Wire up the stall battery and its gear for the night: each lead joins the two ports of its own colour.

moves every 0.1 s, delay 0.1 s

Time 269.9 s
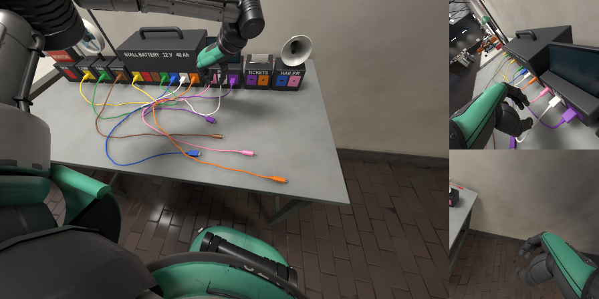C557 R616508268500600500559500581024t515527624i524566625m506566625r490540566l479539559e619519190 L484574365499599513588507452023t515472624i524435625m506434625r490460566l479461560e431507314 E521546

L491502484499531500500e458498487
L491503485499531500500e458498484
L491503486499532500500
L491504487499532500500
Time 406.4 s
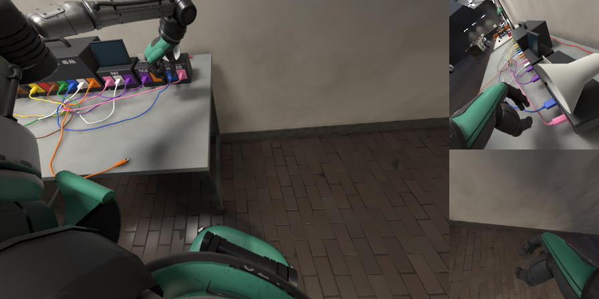C557 R616507268500600500559500581024t515527624i524566625m506566625r490540566l479539559e619519191 L442573378494599512600507495019t515471624i524436625m506436625r490459565l479461560e410517309 E521546

L515495479499532500500
L514497480499531500500
L513498481499531500500
L514498482499531500500
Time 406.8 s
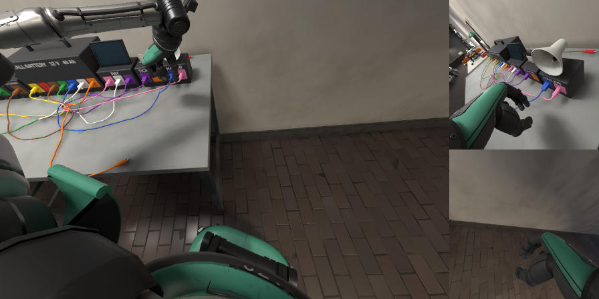C557 R616507268500600500559500581024t515527624i524566625m506566625r490540566l479539559e619519191 L449571369499599513587507451019t515471624i524436625m506436625r490460566l479461560e399517302 E521546

L514498482499531500500
L514498482499531500500
L514498482500531500500
L514499483500531500500
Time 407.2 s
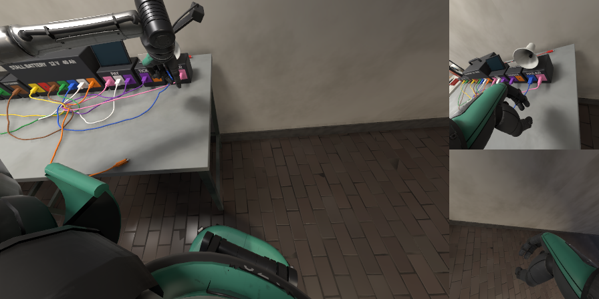C557 R616507268500600500559500581024t515527624i524566625m506566625r490540566l479539559e619519191 L455570361504599510557506418019t515471624i524436625m506436625r490460566l479461560e390521294 E521546

L514499483499531500500
L513498484499529500500
L508498489500519500500
hold
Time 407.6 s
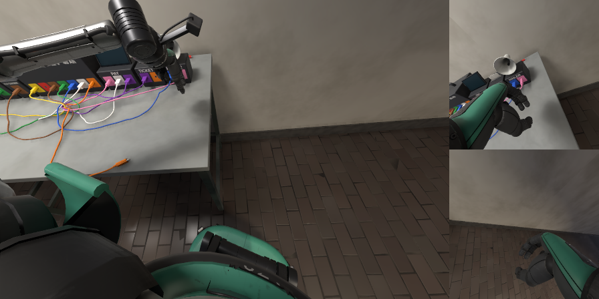C557 R616507268500600500559500581024t515527624i524566625m506566625r490540566l479539559e619519191 L460570354507599507518506402019t515471624i524436625m506436625r490460566l479461560e384525286 E521546

hold
hold
hold
B499500501
B495499509
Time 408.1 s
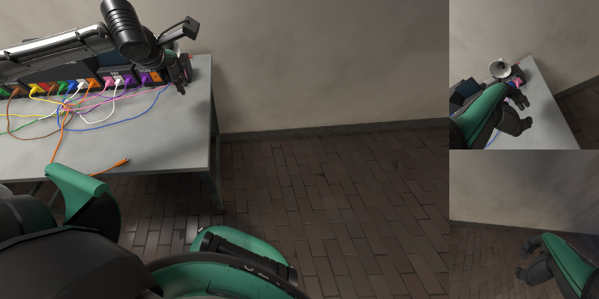C557 R616507268500600500559500581024t515527624i524566625m506566625r490540566l479539559e619519191 L461570354508599507516506401019t515471624i524436625m506436625r490460566l479461560e384526286 E521546

B486497523
B476494541
L499498496500500499500 B467492555
B462490565
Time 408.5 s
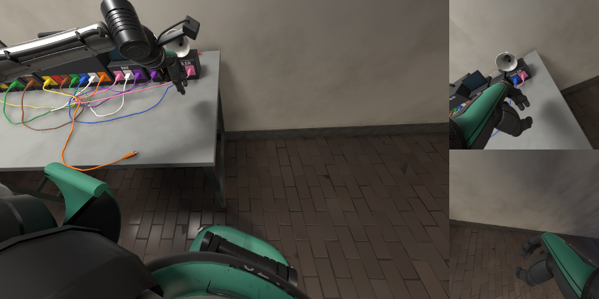C557 R616507268500600500559500581024t515527624i524566625m506566625r490540566l479539559e619518191 L460570354507599507516506401019t515471624i524436625m506436625r490460566l479461560e382525281 E521546

B459489570
B458489571
B461490568
B466491559
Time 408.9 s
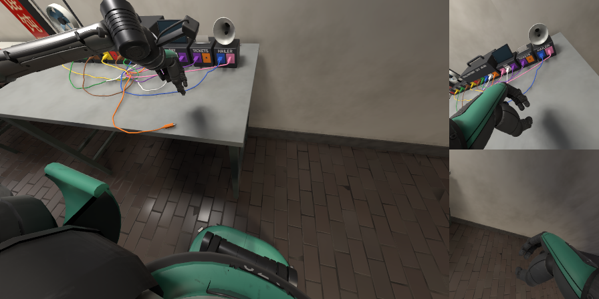C557 R616507268500600500559500581024t515527624i524566625m506566625r490540566l479539559e619519192 L461570354508599507516505401019t515471624i524436625m506436625r490460566l479461560e382526281 E521546

L500500501 B473493546
B482496530
B493499514
hold
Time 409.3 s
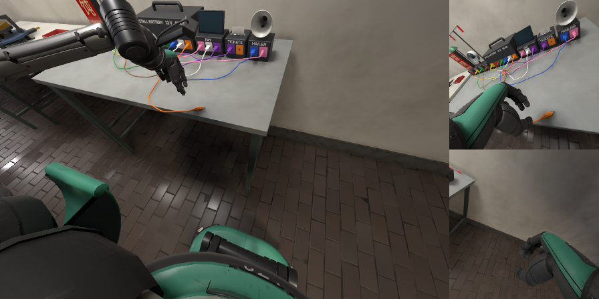C557 R616507268500600500559500581024t515527624i524566625m506566625r490540566l479539559e620519192 L461570354509599507516506401019t515471624i524436625m506436625r490460566l479461560e384526287 E521546

hold
hold
hold
hold
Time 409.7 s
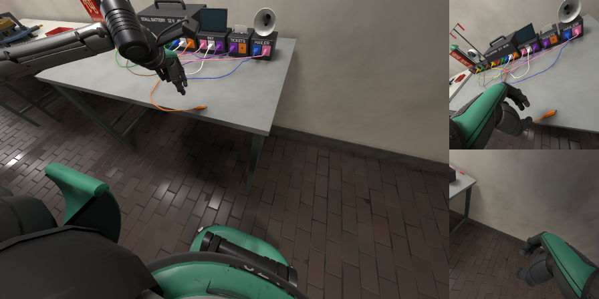C557 R616507268500600500559500581024t515527624i524566625m506566625r490540566l479539559e619519190 L461570354508599507516505401019t515471624i524436625m506436625r490460566l479461560e384526285 E521546

hold
hold
hold
hold
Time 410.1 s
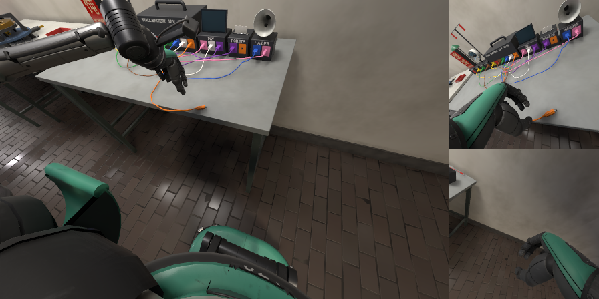C557 R616507268500600500559500581024t515527624i524566625m506566625r490540566l479539559e619519191 L461570354508599507516505401019t515471624i524436625m506436625r490460566l479461560e384526286 E521546

hold
L502507502
L504516504
L506524507500501500500
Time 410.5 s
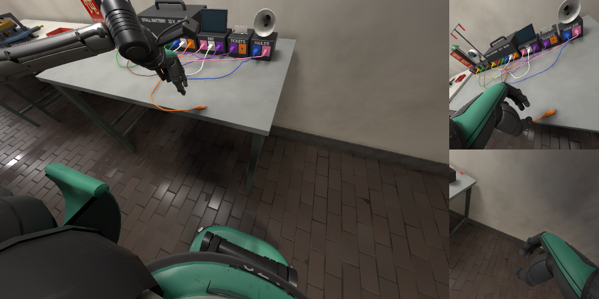C557 R616507268500600500559500581024t515527624i524566625m506566625r490540566l479539559e619519191 L461572355508599507516506401019t515471624i524436625m506436625r490460566l479461560e385526287 E521546

L506527508
L506525507501501500500
L505520505
L503512503
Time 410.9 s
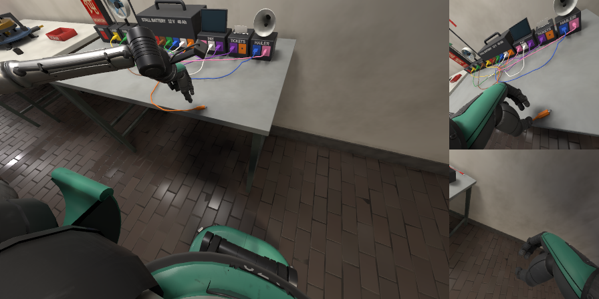C557 R616507268500600500559500581024t515527624i524566625m506566625r490540566l479539559e619519191 L464582357508599507515506401019t515471624i524436625m506436625r490460566l479461560e387526290 E521546

hold
hold
hold
hold
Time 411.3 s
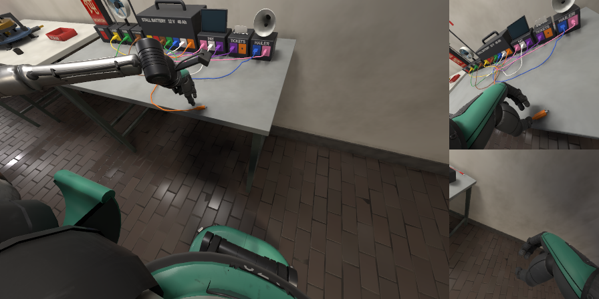C557 R616507268500600500559500581024t515527624i524566625m506566625r490540566l479539559e619519191 L464584358508599507515506401019t515471624i524436625m506436625r490460566l479461560e387527291 E521546

L505511498499502500500
L509523497499503500500
L508525498
L504518500500501500500
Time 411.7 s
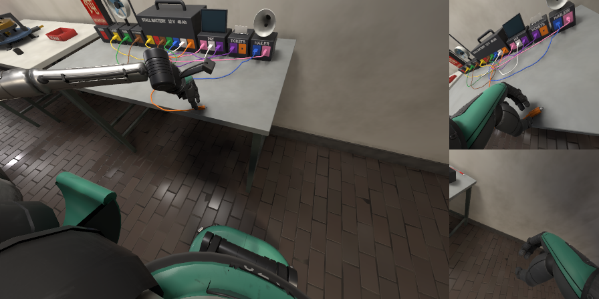C557 R616507268500600500559500581024t515527624i524566625m506566625r490540566l479539559e619519191 L467591357508599506512505401019t515471624i524436625m506436625r490460566l479461560e389527293 E521546

L501509500
hold
hold
L500503500t501500501
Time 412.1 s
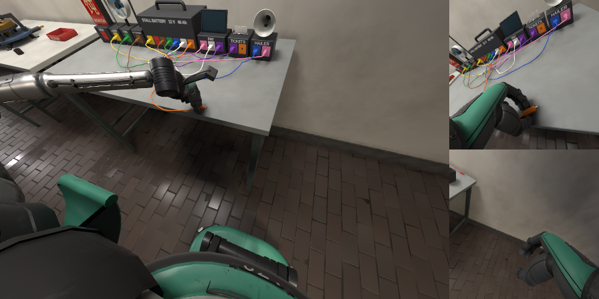C557 R616507268500600500559500581024t515527624i524566625m506566625r490540566l479539559e619519191 L467593357509599506511505401019t514470624i524436625m506436625r490460566l479461560e389528294 E521546

Lt501499501i500503500m500502500
Lt501496500i500505500m500505500
Lt501495500i500505500
Lt501495500i500505500m500505500
Lt501495500i500506500m500505500
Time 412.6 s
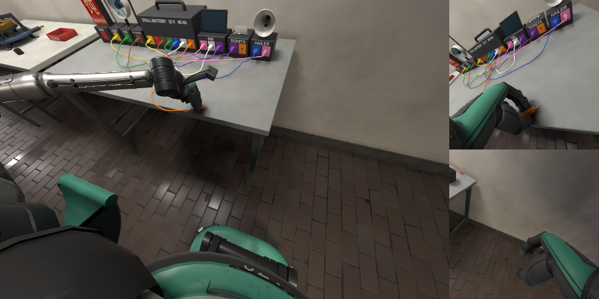C557 R616507268500600500559500581024t515527624i524566625m506566625r490540566l479539559e619519191 L467593357509599506511505401012t515468625i524441626m506441625r490460566l479461560e389528294 E521546

Lt500499500i500502500m500505500
Lt501497499i500502499m500501500
Lt501489497i499504498m500502498r500500499l500500499
Lt502482494i498507497m500505497r500500497l500500497
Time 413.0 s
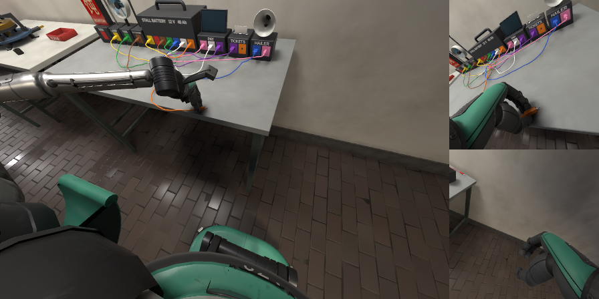C557 R616507268500600500559500581024t515527624i524566625m506566625r490540566l479539559e619519191 L467593357509599506511505401010t514468625i524443625m506443625r490460566l479461560e389528294 E521546

Lt503478493i498509497m499507496l501500497
Lt502480493r500500497
Lm499508496r500500497l501499498
Lt502482494i498510496l500500498
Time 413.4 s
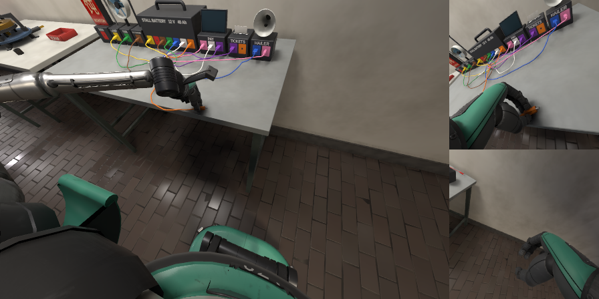C557 R616507268500600500559500581024t515527624i524566625m506566625r490540566l479539559e619519191 L467593357509599506511505401007t514465624i524443626m506443625r490460562l479460556e389528294 E521546

Lm500507497r500500497l500500498
Lr500500497l500500498
L498502500500498501500
L494494500500491501500r500499498l500499498
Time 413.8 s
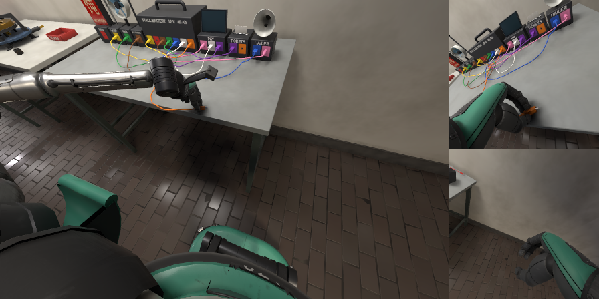C557 R616507268500600500559500581024t515527624i524566625m506566625r490540566l479539559e619519191 L467593357508599506512505401007t514465624i524443625m506443625r491460559l479460554e390528294 E521546

L490486500500482500500e505492505
L486478500500475499500
L482474499500471500500r499499499l500499498
L479475499500469500500
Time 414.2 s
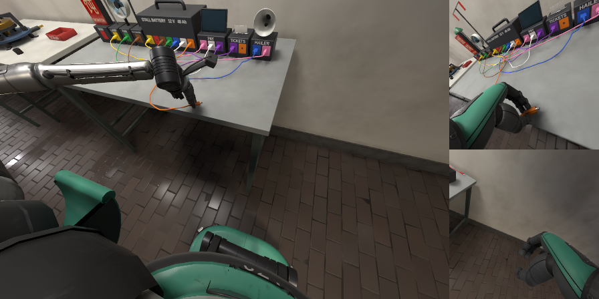C557 R616507268500600500559500581024t515527624i524566625m506566625r490540566l479539559e619519191 L462586357507599509543505410006t514465624i524443625m506443625r490459558l479459552e391525295 E521546

L477478501500469500500
L474481502500469500500m500508496r500499499
L471483503500469500500
L468486503500469500500e502494502
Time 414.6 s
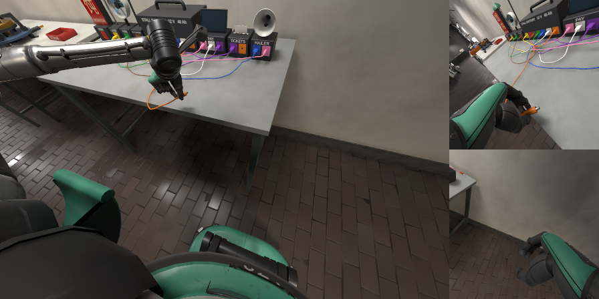C557 R616507268500600500559500581024t515527624i524566625m506566625r490540566l479539559e619519191 L451577358503599512577505437006t514465624i524443625m506443625r490458556l478459551e393523297 E521546

L465489504500469500500e502495501
L463490505500469500500e500497500
L463491505499469500500
L463491505499469500500
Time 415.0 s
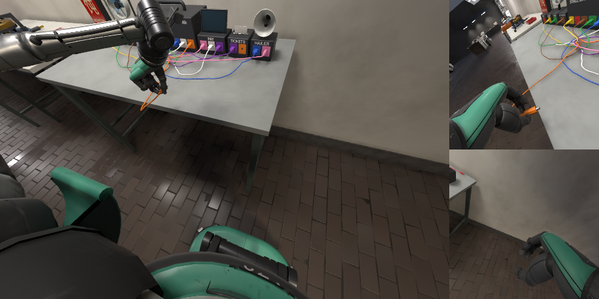C557 R616507268500600500559500581024t515527624i524566625m506566625r490540566l479539559e619519191 L436573360498599512597505476006t514465624i524443625m507443625r490458556l478459551e393522297 E521546

L464491505500470500500e501495501
Re499499499 L466492504500472500500t503488496i499508497m499505497r500499499e503487500
L471493504500476500500e505482500
L482496502500486501500e503488500
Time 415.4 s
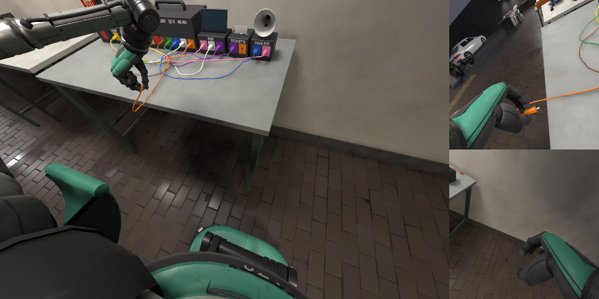C557 R616507268500600500559500581024t515527624i524566625m506566625r490540566l479539559e619518190 L422570362494599510599504516007t514465624i524443625m506443625r490457556l478459551e394518297 E521546

L493498501500495501500m500505498
hold
hold
hold
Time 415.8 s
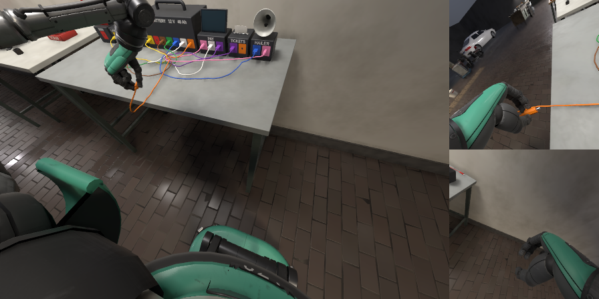C557 R616507268500600500559500581024t515527624i524566625m506566625r490540566l479539559e619518190 L420570362493599510598505521007t514465624i524443625m506443625r490457556l478459551e395516297 E521546

hold
hold
L501500500
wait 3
B502500497
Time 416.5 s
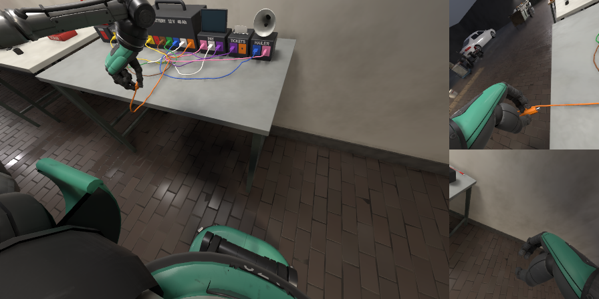C557 R616507268500600500559500581024t515527624i524566625m506566625r490540566l479539559e619518190 L420570362493599510598505520007t514465624i524443625m506443625r490457556l478459551e395516298 E521546

B507501488
B515502474
B524503460
B531504450
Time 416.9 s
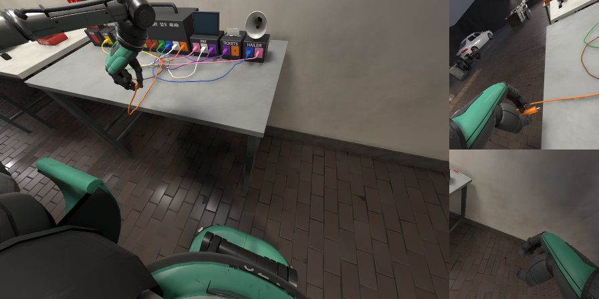C557 R616507268500600500559500581024t515527624i524566625m506566625r490540566l479539559e620519191 L420570362493599510598505520007t514465624i524443625m506443625r490457556l478459551e395517298 E521546

B535505442
B537504437
B538504436
B537504438
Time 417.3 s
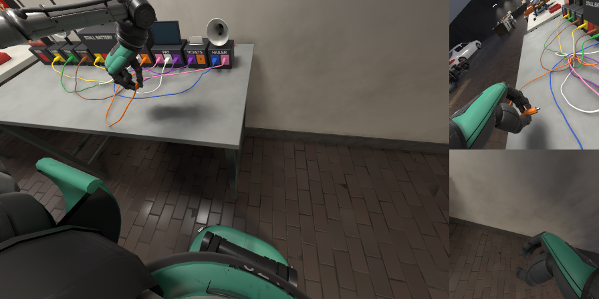C557 R616507268500600500559500581024t515527624i524566625m506566625r490540566l479539559e619518190 L420570362493599510598505520007t514465624i524443625m506443625r490457556l478459551e395516298 E521546

Lt503486496 B534504444
B528503452
B521503464
B513502477
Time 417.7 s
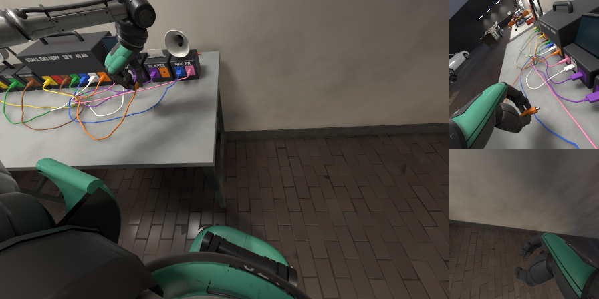C557 R616507268500600500559500581024t515527624i524566625m506566625r490540566l479539559e619518190 L420570362493599509598505520007t515465624i525443625m506443625r490457556l478459551e395516297 E521546

B506501490
hold
hold
hold
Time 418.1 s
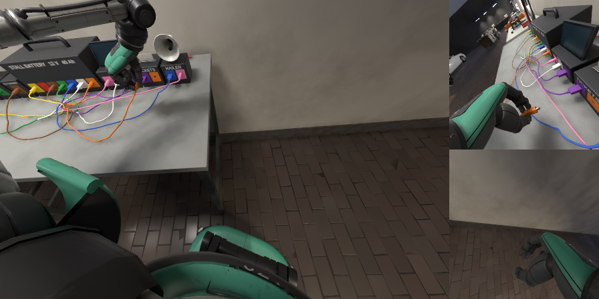C557 R616507268500600500559500581024t515527624i524566625m506566625r490540566l479539559e619518190 L420570362493599510598505520007t515465624i525443625m506443625r490457556l478459551e395516298 E521546

hold
L501501501
L502508502
L503516504
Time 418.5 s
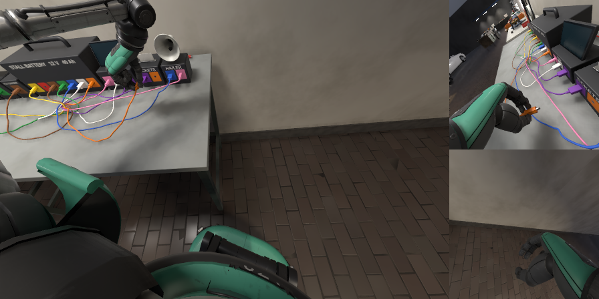C557 R616507268500600500559500581024t515527624i524566625m506566625r490540566l479539559e619518190 L420571363493599510598505520007t515465624i525443625m506443625r490457556l478459551e395517298 E521546

L503524508501501500500
L503528513
L501524515t504486495i497509497m499506497
L500517515t504484494i497510496m499507497
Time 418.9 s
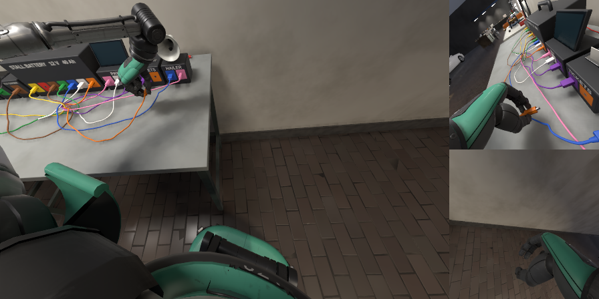C557 R616507268500600500559500581024t515527624i524566625m506566625r490540566l479539559e619518190 L422582367493599510598505520007t515465624i524443625m506443625r490457556l478459551e399519302 E521546

L500508510t504482494i497511496m499508497
hold
hold
hold
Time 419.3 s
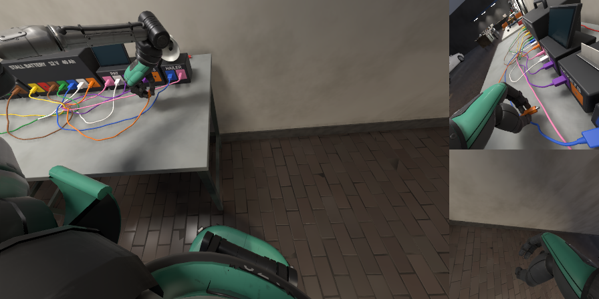C557 R616507268500600500559500581024t515527624i524566625m506566625r490540566l479539559e619518190 L422584370493599511598505519006t515465624i523443626m505444625r490457556l478459551e401519303 E521546

hold
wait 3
L499499499
hold
hold
